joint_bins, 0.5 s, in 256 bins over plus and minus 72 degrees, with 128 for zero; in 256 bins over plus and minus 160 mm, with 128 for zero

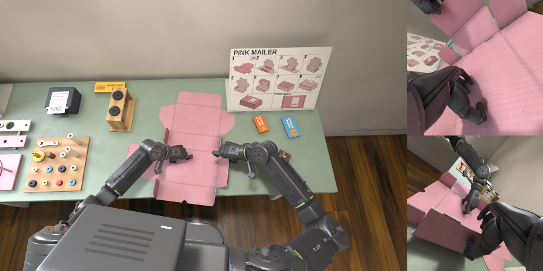R joints 22 48 -41 107 83 -56 -48, 427 -138 128, 3 15 -99, 22 96 16, 28, tips 13 11 90, 13 68 92, 5 37 62, -8 34 56, -18 33 50. L joints 15 18 -37 86 49 -60 -46, 440 43 1, 1 0 -100, -32 95 -1, 28, tips 13 -11 90, 13 -68 91, 5 -36 62, -8 -34 56, -18 -33 50. Torso joints 894. Base. Camera 133 -88 1042, 39 4 -92, 10 -100 0

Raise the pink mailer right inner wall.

129 133 130 130 132 124 127 89 128 128 128 128 128 128 128 128 128 128 128 128 128 128 128 128 128 128 128 128 128 128 97 127 129 127 128 128 128 128 128 128 128 128 128 128 128 128 128 128 128 128
